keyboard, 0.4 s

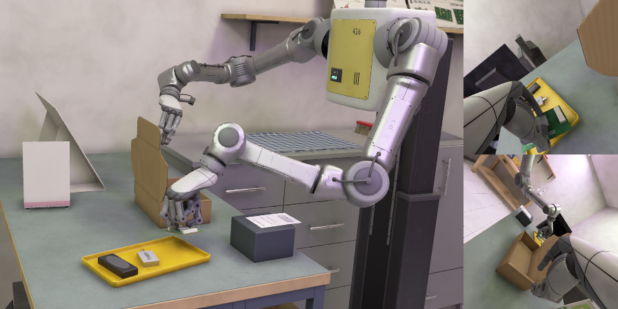R -185 350 1709, -23 93 -30, 33 -22 -92, 15, tips 15 29 134, 17 72 136, 7 47 80, -11 44 72. L -91 461 1243, 0 100 -1, 85 0 53, 9, tips 17 -31 122, 19 -65 124, 7 -47 69, -11 -46 61. Base. Camera 522, 1 22 98, 100 -6 0

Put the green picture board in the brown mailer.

L> d28 r19 w46 k1 e25 x9
